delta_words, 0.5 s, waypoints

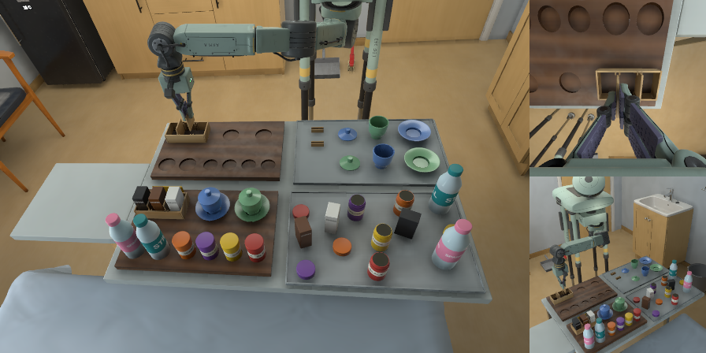R -312 685 876, 0 100 0, -100 0 10, 3. Base. Camera 804, -8 76 65, 100 10 0

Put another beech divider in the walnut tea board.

R right 1 down 13 tipaway 0 close 3 B500500500
